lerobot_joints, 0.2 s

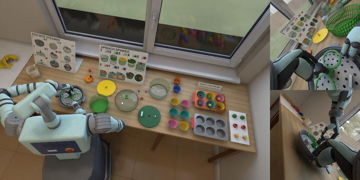R joints 20 23 -64 124 -4 -77 75, 354 31 37, 37 19 -91, 81 41 42, 2, tips 11 32 104, 16 46 104, 4 47 104. L joints 69 56 -74 117 70 -56 47, 453 74 98, -1 1 -100, -61 79 1, 17, tips 3 -26 102, 17 -62 105, 3 -50 103. Torso joints 227. Base. Camera -298 -378 1354, 51 -6 -86, -6 -100 3
{"right_j1.pos": 20.4, "right_j2.pos": 22.7, "right_j3.pos": -63.5, "right_j4.pos": 123.7, "right_j5.pos": -4.2, "right_j6.pos": -77.4, "right_j7.pos": 74.8, "right_grip.pos": 3, "right_thumb_x.pos": 11.3, "right_thumb_y.pos": 31.7, "right_thumb_z.pos": 103.9, "right_index_x.pos": 16.3, "right_index_y.pos": 45.8, "right_index_z.pos": 104.1, "right_middle_x.pos": 3.6, "right_middle_y.pos": 47.4, "right_middle_z.pos": 103.9, "left_j1.pos": 69.5, "left_j2.pos": 56.4, "left_j3.pos": -73.6, "left_j4.pos": 116.8, "left_j5.pos": 70.5, "left_j6.pos": -56.4, "left_j7.pos": 46.6, "left_grip.pos": 21, "left_thumb_x.pos": 2.7, "left_thumb_y.pos": -26.3, "left_thumb_z.pos": 101.8, "left_index_x.pos": 17.2, "left_index_y.pos": -61.6, "left_index_z.pos": 105.3, "left_middle_x.pos": 3.2, "left_middle_y.pos": -49.8, "left_middle_z.pos": 103.1, "t1.pos": 227.2, "forward.pos": 0.0, "left.pos": 0.0, "turn_left.pos": 0.0}

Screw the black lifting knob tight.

{"right_j1.pos": 20.7, "right_j2.pos": 22.6, "right_j3.pos": -63.3, "right_j4.pos": 123.6, "right_j5.pos": -3.8, "right_j6.pos": -77.5, "right_j7.pos": 74.6, "right_grip.pos": 0, "right_thumb_x.pos": 13.4, "right_thumb_y.pos": 54.3, "right_thumb_z.pos": 93.7, "right_index_x.pos": 16.5, "right_index_y.pos": 33.9, "right_index_z.pos": 98.5, "right_middle_x.pos": 3.7, "right_middle_y.pos": 45.2, "right_middle_z.pos": 102.9, "left_j1.pos": 69.4, "left_j2.pos": 56.2, "left_j3.pos": -73.7, "left_j4.pos": 117.0, "left_j5.pos": 70.3, "left_j6.pos": -56.7, "left_j7.pos": 47.3, "left_grip.pos": 52, "left_thumb_x.pos": 14.1, "left_thumb_y.pos": -10.6, "left_thumb_z.pos": 103.8, "left_index_x.pos": 17.2, "left_index_y.pos": -68.3, "left_index_z.pos": 105.3, "left_middle_x.pos": 3.2, "left_middle_y.pos": -64.2, "left_middle_z.pos": 104.2, "t1.pos": 227.3, "forward.pos": 0.0, "left.pos": -0.1, "turn_left.pos": 0.0}
